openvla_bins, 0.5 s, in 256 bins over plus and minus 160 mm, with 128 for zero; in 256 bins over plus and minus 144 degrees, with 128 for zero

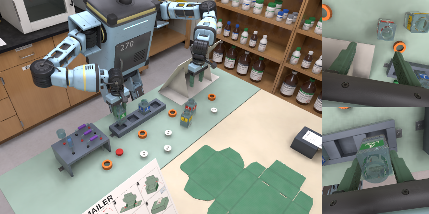R -210 22 1368, -1 76 65, -70 46 -54, 49. L 191 -136 1447, -2 76 65, -71 44 -54, 65. Base. Camera 1044, 2 -76 -65

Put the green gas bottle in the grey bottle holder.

125 149 141 128 128 129 91 128 128 128 128 128 128 151 128 128 128
